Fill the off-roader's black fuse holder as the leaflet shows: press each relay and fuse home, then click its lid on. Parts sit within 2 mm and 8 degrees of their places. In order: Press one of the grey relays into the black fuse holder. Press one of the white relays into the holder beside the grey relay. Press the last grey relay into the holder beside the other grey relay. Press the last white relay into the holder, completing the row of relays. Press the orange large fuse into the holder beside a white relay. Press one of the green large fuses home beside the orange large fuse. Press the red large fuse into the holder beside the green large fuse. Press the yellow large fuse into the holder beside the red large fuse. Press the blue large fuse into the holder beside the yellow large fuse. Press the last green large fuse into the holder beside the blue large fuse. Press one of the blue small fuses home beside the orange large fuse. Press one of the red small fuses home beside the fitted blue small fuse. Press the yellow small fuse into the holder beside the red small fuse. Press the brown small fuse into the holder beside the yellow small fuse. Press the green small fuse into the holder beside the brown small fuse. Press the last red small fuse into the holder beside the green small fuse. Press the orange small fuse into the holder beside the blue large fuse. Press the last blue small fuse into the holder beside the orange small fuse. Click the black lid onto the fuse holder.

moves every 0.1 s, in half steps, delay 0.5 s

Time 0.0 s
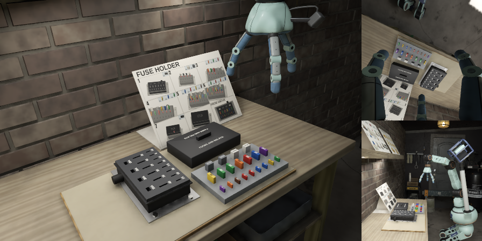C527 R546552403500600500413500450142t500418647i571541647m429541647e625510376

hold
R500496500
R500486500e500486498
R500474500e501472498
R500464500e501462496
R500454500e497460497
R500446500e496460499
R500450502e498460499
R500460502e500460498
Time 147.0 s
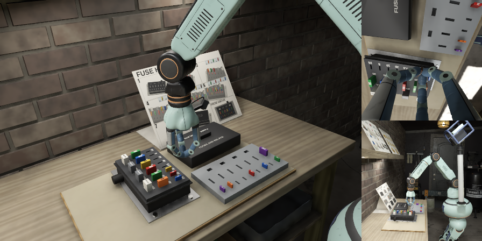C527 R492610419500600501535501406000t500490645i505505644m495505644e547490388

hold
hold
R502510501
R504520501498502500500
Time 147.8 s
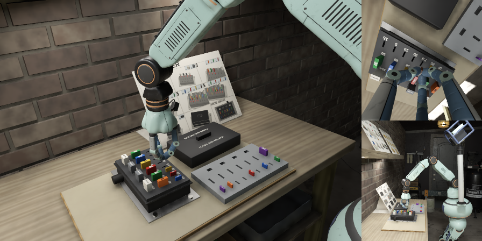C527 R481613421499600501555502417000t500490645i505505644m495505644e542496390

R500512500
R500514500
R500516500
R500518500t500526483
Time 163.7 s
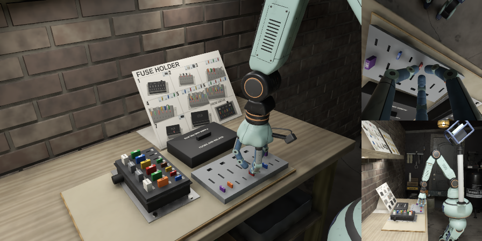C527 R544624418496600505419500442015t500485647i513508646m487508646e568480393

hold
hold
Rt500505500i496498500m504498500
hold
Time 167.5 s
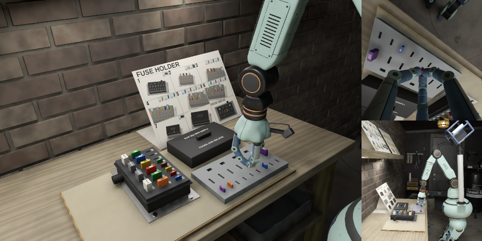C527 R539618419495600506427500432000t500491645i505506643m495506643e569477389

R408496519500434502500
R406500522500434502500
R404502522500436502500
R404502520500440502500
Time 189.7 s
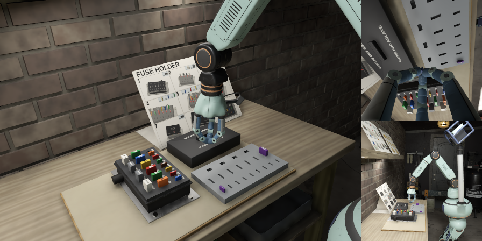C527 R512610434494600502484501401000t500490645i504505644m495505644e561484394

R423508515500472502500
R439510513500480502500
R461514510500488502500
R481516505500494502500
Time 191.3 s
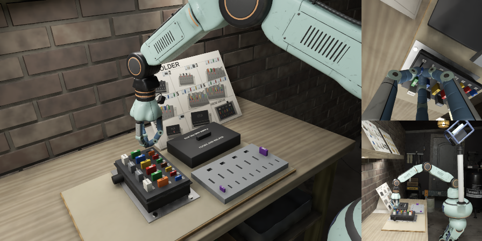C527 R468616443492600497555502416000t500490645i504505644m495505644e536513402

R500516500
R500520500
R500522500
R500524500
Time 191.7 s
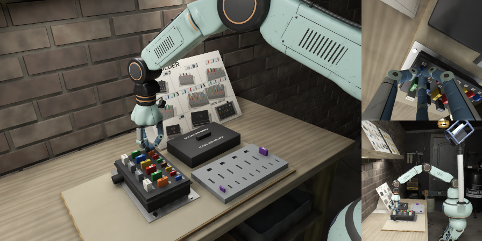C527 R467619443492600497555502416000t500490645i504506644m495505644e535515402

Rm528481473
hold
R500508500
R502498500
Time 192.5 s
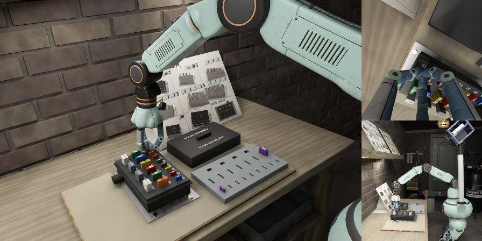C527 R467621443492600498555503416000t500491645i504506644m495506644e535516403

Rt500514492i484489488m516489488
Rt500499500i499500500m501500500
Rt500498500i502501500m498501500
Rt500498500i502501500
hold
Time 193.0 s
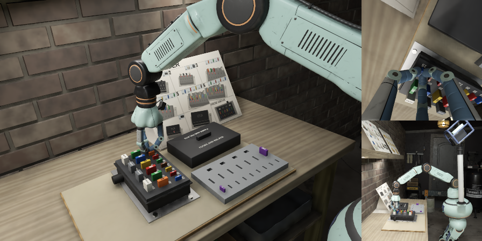C527 R467620443492600497555502416000t500491645i504506644m495506644e535516403

Rt500500499
R500490500
R500474500
R507458494500500498500
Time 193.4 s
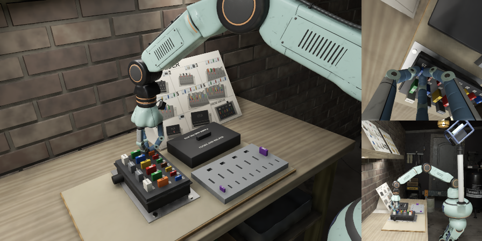C527 R467620443492600497555502416005t500488646i506507644m492507645e535516403

R517446487501500496500t500499501i503500501m498501501
R530452478504500491500t500498501i504500501m496501501
R538474470503500489500i505501502m496501502
R536494470502500491500t500498501m496500502
R528504479i503501501
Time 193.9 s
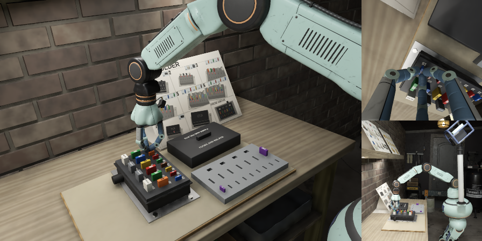C527 R468616443492600497555502416006t500488645i507507644m492507644e536512402

R517504487501498498500
hold
R500500500500500498500
hold
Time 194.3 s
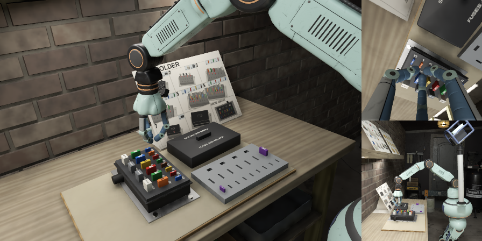C527 R474609439497600499555501416011t500486646i510507645m489508645e539505398

hold
R513492509500510500500t500488500i510505500m490506500
R528486520500522500500t500483500i515508500m485509500
R543488532500538500500t500485500
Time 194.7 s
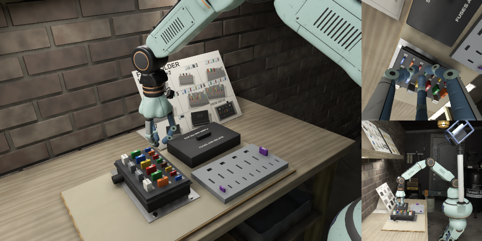C527 R478609436499600500556501417015t500485646i513508646m487507647e540502396

R554494542500552500500
R558496543500560500500
R558498541500566500500
R553500540500566500500
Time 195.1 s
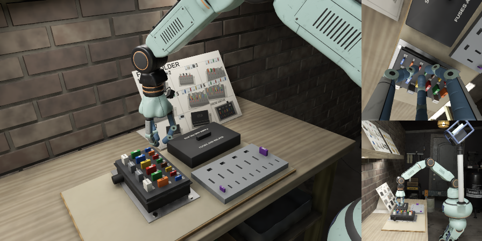C527 R479608437500600500551500414025t500479647i517510646m483510647e542500397

R551500539500566498500
R551502539500566498500
R551504539500566500500
R555508540500566500500
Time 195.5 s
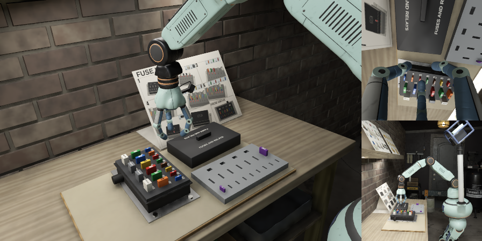C527 R491607446500600500512500401049t500467647i528516646m472516647e549497401

R556514542500564498500
R551522539501556498500
R544528534502544500500
R528528522500528500500
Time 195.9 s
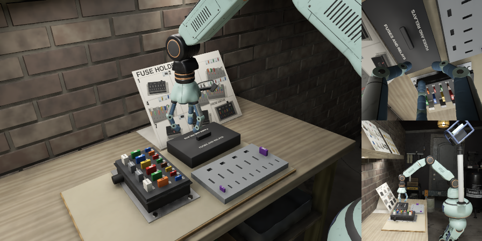C527 R502607455500600500462500407049t500467647i528516646m472516647e554496405

R513524509500516500500
R505514503
hold
hold
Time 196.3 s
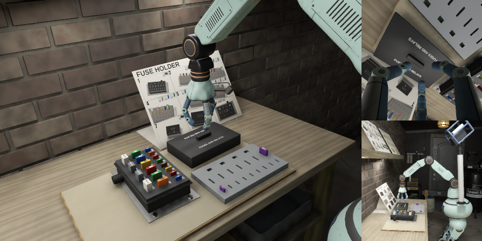C527 R513610463500600500428500430049t500467647i528516646m472516647e558497409

hold
R495504503500498500500
R490510509500496500500
R490516511500496500500
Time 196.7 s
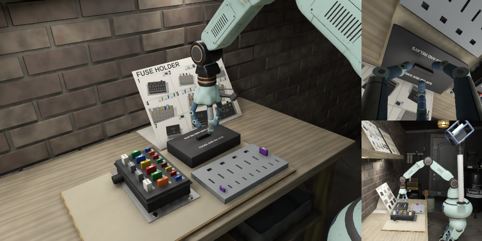C527 R517615466500600500419500442049t500467647i528516646m472516647e558499412

R494522508500496500500
R497524505
R498524500
R500522500
R500516500
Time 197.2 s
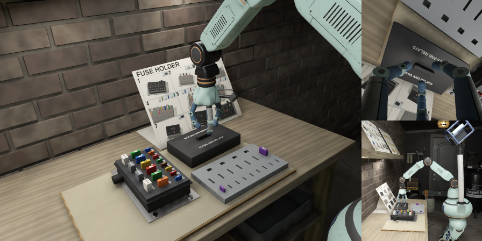C527 R516616467500600500420500440049t500467647i528516646m472516647e557502413

R500508500
hold
hold
Rt500505500i496498500m505498500
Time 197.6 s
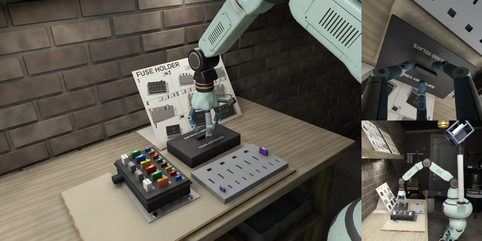C527 R515621468500600500421500439049t500467647i528516646m472516647e556505415

hold
Rt500505500i496498500m505497500
Rt500505500i496498500m505497500
Rt500505500i496498500m505497500
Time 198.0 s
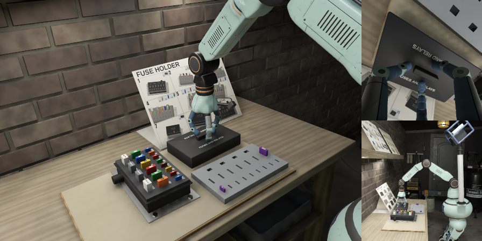C527 R515623468500600500421500439049t500467647i528516646m472516647e556505415

Rt500501500i496498500m505497500
Rt500499500i496497501m505497500
Rm505497500
Ri496497500m505497500
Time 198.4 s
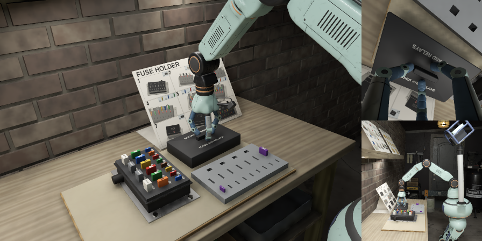C527 R515623468500600500421500439039t500473647i524514646m476514647e556505415

Ri495497500m505497500
Ri494497500m505497500
Ri495497500m505497500
Ri494497499m506497499
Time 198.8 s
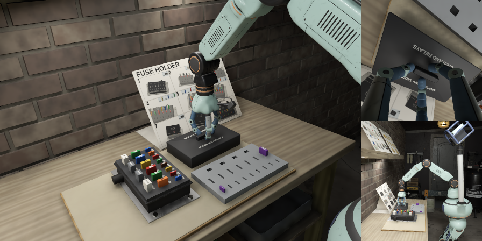C527 R515623468500600500421500439032t500473647i520511647m481511647e556505415

Ri494497499m501499499
Rt500512495i485492491m515492491
Rt500524489i473485480m527484480
Rt500531483i465480468m537480468
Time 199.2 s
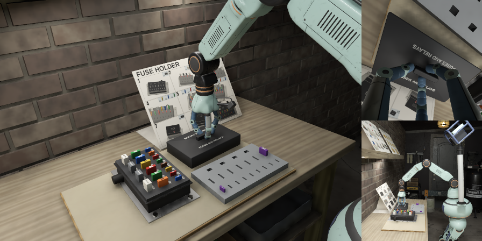C527 R515623468500600500421500439024t500473647i515508647m486508647e556505415

Ri466481470
Rm535481470
Rt500527485
hold
hold
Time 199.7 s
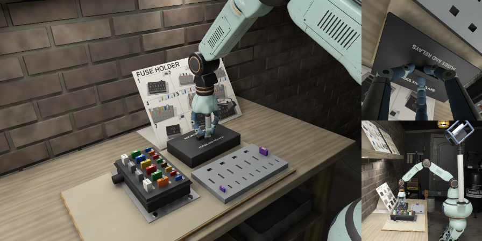C527 R515623468500600500421500439017t500477646i511506646m488506646e556505415

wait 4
R500492500
R500478500500498500500
R497460497500492500500
R491444490500482500500
R478436479500470500500
R464434464500456500500i466482470m535482470
R450440451500446500500
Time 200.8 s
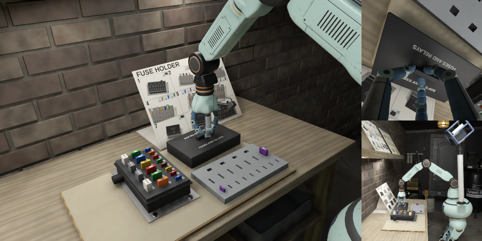C527 R515622468500600500421500439017t500477645i511506646m488506646e556504414

R445452444500440500500
R442466440500438498500
R440478441500438498500
R439486439498438500500
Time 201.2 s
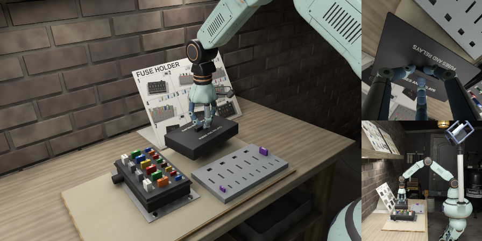C527 R511610464500600500433500426017t500477645i511506646m488506646e557497408

R439494439498438500500
R439498439500440500500i465483470
R436500436500440500500
R439500437498446500500
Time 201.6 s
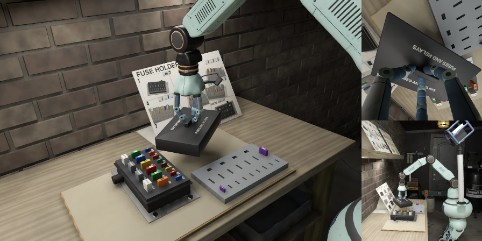C527 R499600452501600501473501404017t500478645i511506646m488507646e553493400

R444502442498454500500
R453504452500466502500
R461506460500476502500
R474510471498484500500i465483470m536482469
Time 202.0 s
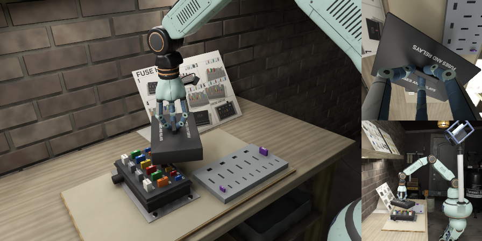C527 R488599440501600501514501401017t500478645i511506646m488507646e548494396

R483514484498490500500
R492512494500496500500
hold
hold
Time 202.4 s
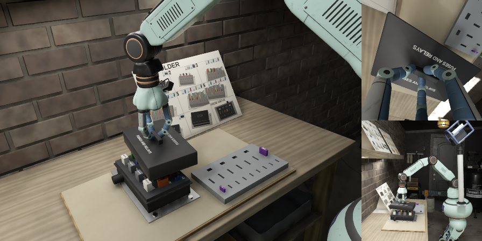C527 R474600426500600501550501413017t500478645i511507646m488507646e541496390

hold
R495512497498500499500
R489524497496500499500
R491528496496502499500
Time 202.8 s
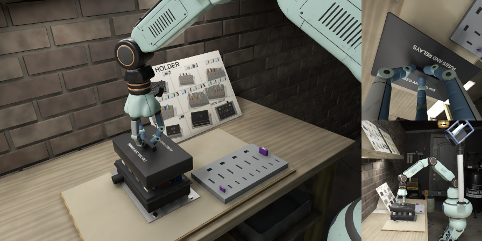C527 R471602423500600501555500417017t500478645i511507646m488507646e539498389

R498526499
R500520500
R500516500
R500514500
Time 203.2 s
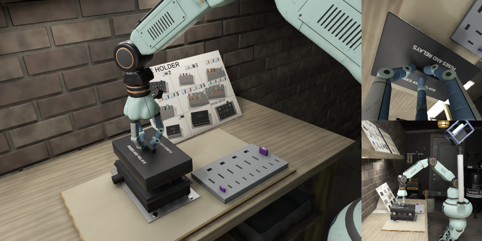C527 R470605422501600499555499417017t500478645i511507646m488507646e537500390

R500512500
R500514500t500526486i464484469
R500518500
R500524500i465484470m536483469
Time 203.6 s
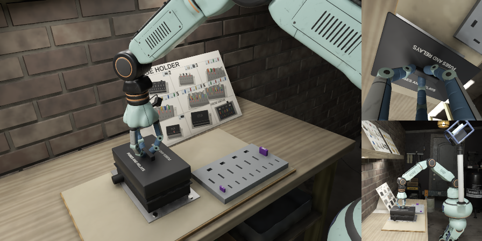C527 R470610422501600498555498416017t500478645i511507646m488507646e535503391

R500532500
R500532500t500527485i467481471m534480470
R502528500
R500512500
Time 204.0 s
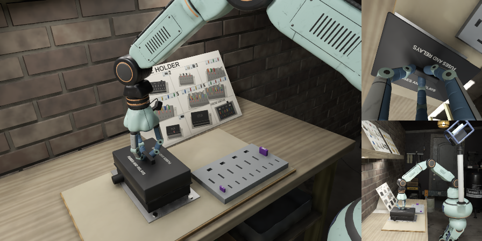C527 R470612422501600498555498416016t500478645i511507646m488507646e535504391

R500496500
R500492500
hold
hold
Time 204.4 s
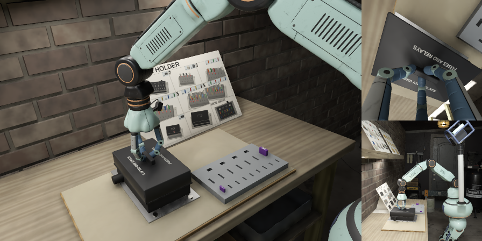C527 R470613422500600499555499416016t500478645i511507645m488507645e535504391

R502498500
hold
hold
hold
R500498500
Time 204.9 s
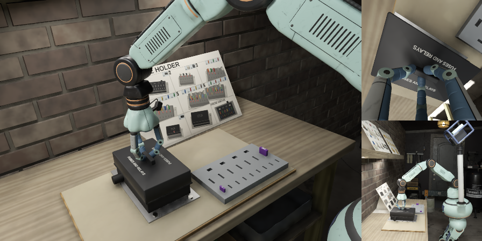C527 R470612422501600498555498416016t500478645i511506645m488506646e535504391

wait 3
R502500500t500519491i475486482m526486482
Rt500506498i492496496m509496496
Rt500499500i501501500m499501500
Rt500497500i503502500m497502500
Rt500495500i505503500m495503500
Rt500481501i521513500m480513500
R500500500t500477500i519512500m477515499
Rt500477500i514509500m478514498
Rt500485500m493504500
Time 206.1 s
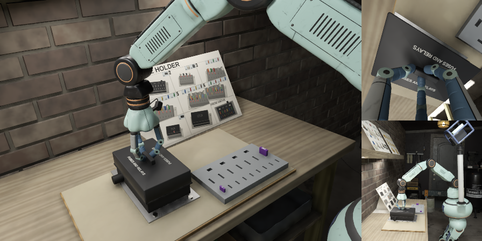C527 R470612422501600498555498416020t500476645i513507646m486507646e535504391

Rt500496501m501499501
Rt500501501m505497502
Rt500504501m504498501
Rt500505500
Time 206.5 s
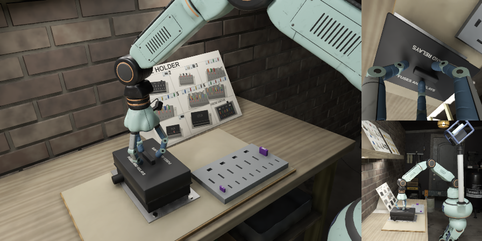C527 R470612422501600498555498416066t500454646i531518646m465520645e535504391

Rt500505500
Ri496497500m505497499
Rt500517497i480488493m521488492
Rt500529492i467481484m533481483
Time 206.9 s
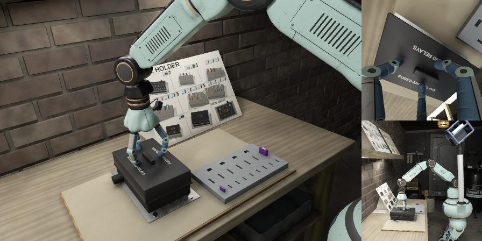C527 R470612422501600498555498416069t500450647i533519646m466520647e535504391

Rt500533488i467481480m532481480
Rt500494503i517510506m482510506
Rt500484506i525516509m476515509
R500496500t500482506i529518508m472518508
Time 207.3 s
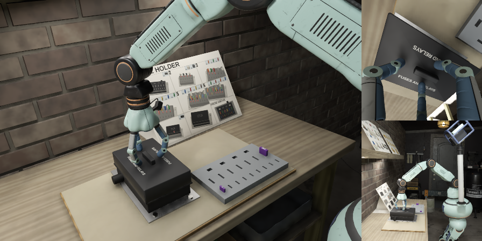C527 R470612422501600498555498416055t500456646i527516645m473516645e535504391

R500484500t500493502i512507503m489507503
R500470500i501500500m500500499
R502452500t500502499i496497499
R505438497m503498499
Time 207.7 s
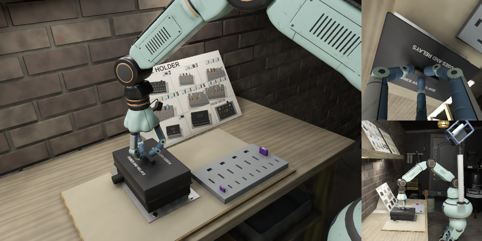C527 R470612422501600498555498416043t500467645i524514644m475514645e535504391

R515424492i498499500m502499500
R526416487t500501500
R542414479
R554422470
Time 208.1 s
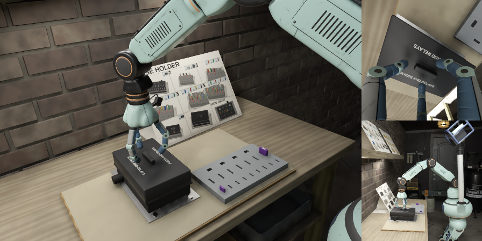C527 R470606422501600498555498416064t500460647i535520647m465520647e537501390

R560438468
R559454471
R546472476
R531484484
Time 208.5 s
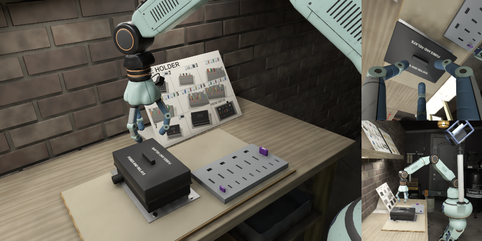C527 R476588419501600498555498416060t500462646i533519647m467519646e546490385

R515492492
hold
hold
hold
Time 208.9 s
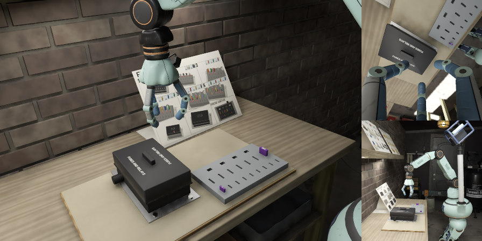C527 R488578413500600498555498416060t500462647i533519647m467519646e558479380

hold
hold
hold
hold
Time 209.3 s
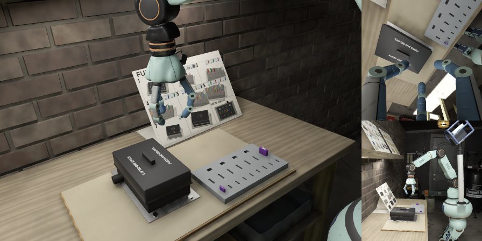C527 R490577412501600498555498416060t500462647i533519647m467519646e560478379

hold
hold
hold
hold
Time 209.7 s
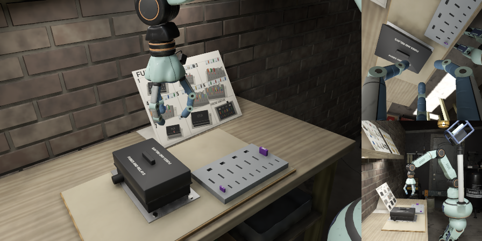C527 R490577412501600498555498416060t500462647i533519647m467519646e559478379

hold
hold
hold
hold
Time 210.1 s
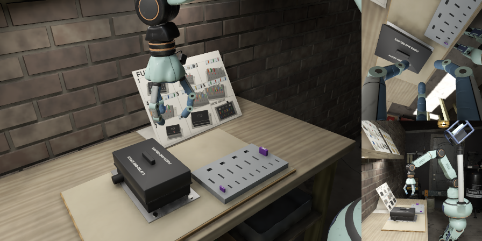C527 R490577412501600498555498416060t500462647i533519647m467519646e559478379

done
